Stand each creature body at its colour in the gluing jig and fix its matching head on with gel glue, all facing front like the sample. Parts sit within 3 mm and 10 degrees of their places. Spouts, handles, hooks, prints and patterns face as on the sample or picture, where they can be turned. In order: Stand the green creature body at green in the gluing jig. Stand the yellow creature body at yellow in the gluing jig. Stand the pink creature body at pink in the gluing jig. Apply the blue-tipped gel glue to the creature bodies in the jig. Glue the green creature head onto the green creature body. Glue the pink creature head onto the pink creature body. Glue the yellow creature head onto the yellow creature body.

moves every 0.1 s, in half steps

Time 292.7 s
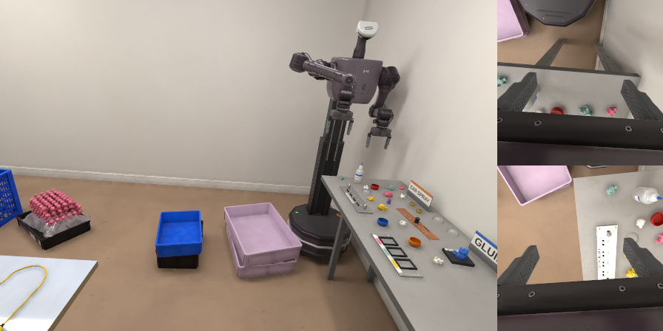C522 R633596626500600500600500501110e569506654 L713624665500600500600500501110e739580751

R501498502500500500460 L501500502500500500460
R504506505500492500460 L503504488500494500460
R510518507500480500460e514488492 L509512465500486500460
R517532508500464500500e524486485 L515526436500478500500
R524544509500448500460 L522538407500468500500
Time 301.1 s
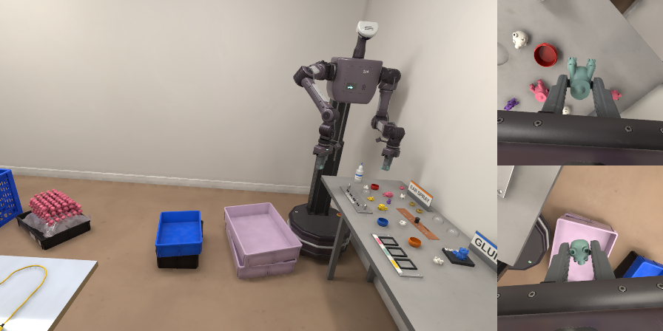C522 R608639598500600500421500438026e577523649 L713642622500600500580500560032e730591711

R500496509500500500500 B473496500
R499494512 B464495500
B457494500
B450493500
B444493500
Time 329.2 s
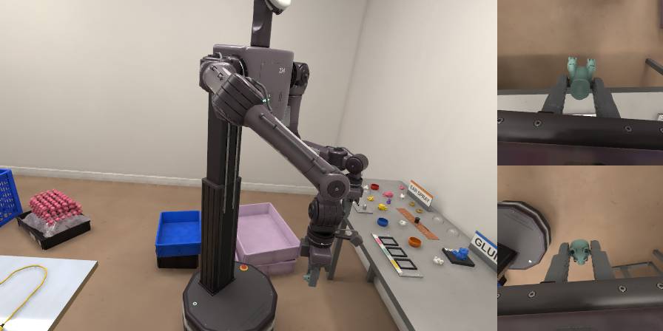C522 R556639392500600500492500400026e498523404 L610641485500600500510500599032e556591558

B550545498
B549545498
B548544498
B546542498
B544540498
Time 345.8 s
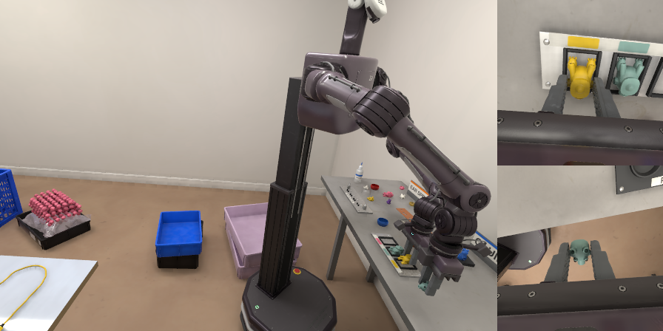C522 R632639391500600500490500400026e573523404 L660664449501600500498500600032e663575525

L499516503
L499514503499500498511
hold
L500502504
hold
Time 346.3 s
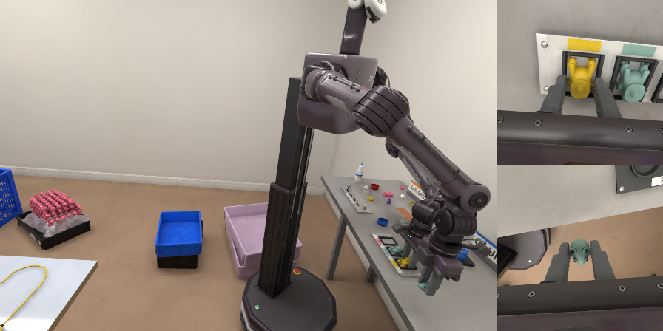C522 R632639391500600500491500400026e573523404 L660667449502600500498500600042e663576525

hold
hold
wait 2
L502474504
L502450505500502500500
L503438516498512501500e506506517
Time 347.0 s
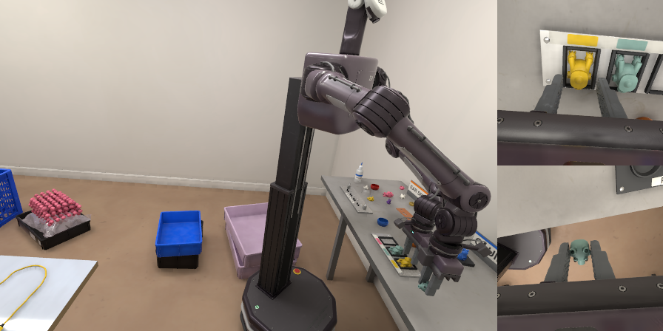C522 R632639391500600500491500400026e573523404 L660660450502600500500500600043e664576526

L509440535501524502505e499516531
L522452563503540501500e505518546
L528464577500552500500e531506554
L526476572500550500500e567476547
L522486563502542499500e571464536
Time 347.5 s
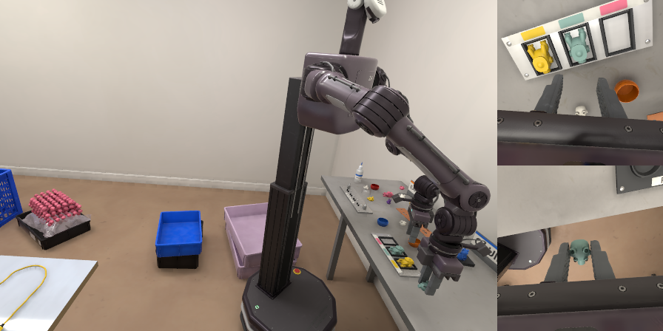C522 R632638391500600500490500400026e573523404 L666650466502600499539500592045e671577540

L519492557503538501500e553470535
L520492563503544501500e551470545
L525490579503554501500e564454559
L530492592503562501500e566442569
L532492595501564502500e550448576
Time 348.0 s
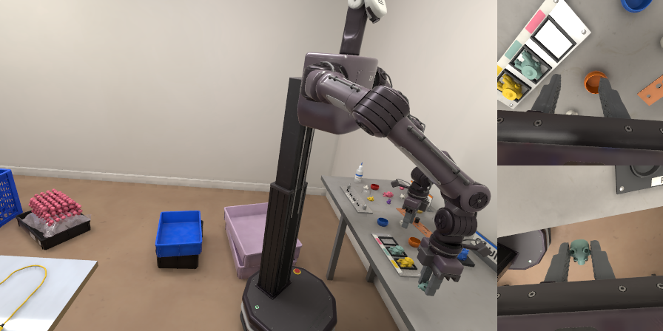C522 R632639391500600500490500400026e573523404 L673648486502600500579499562048e687566555

L531494593501562502500e532458580
L530496592500562500500
L530498592502564499500
L530498592502564499500
L530498592501564502500
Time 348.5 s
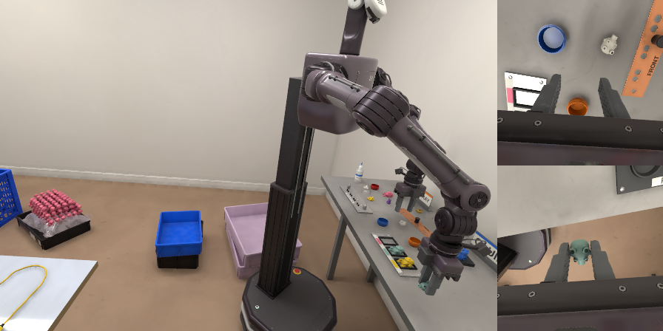C522 R632639391500600500490500400026e573523404 L682647512501600500600499506048e693553579

L529500590501564502500
L531500589500564500500
L530500592500564500500
L530502592500564500500
L531504589500564500500
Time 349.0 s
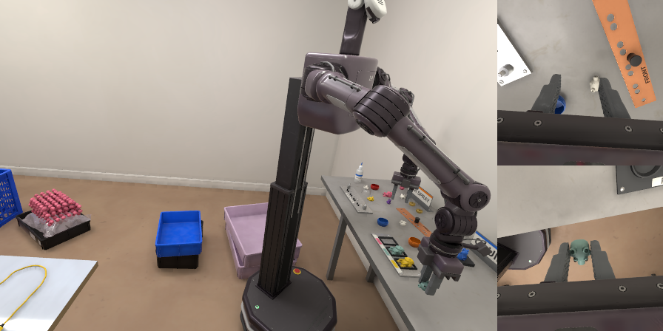C522 R632639391500600500491500400026e573523404 L691648537500600500585500448048e691538599

L529506590502564499500
L529504590500564500500
L529506590500564500500
L531508589500564500500
L529510590500566500500
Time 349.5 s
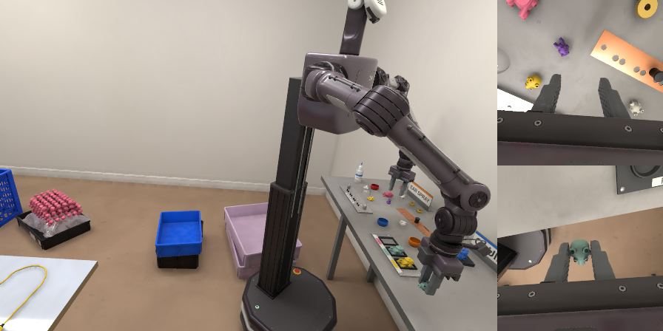C522 R632639391500600500490500400026e573523404 L699650559500600500545500411048e686524609

L529512590500564500500
L529514590500564500500
L529514590500564500500
L526516583500558500500
L522518569500550500500
